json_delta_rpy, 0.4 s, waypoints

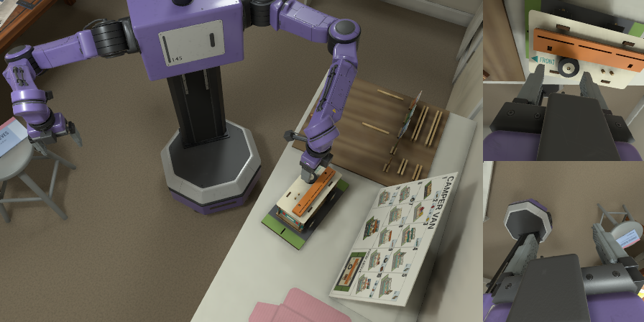R 330 -460 231, 0 0 -100, 0 -100 0, 94. L 580 253 154, 0 0 -100, 60 -80 0, 62. Base. Camera 1124 -91 1298, -48 11 -87, 27 96 -3

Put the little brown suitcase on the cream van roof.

{"right": {"position": {"x": -0.5, "y": 0.1, "z": 0.3}}, "left": {"position": {"x": -143.2, "y": 70.9, "z": -24.2}, "rotation": {"roll": 0.2, "pitch": 0.1, "yaw": 24.9}}}
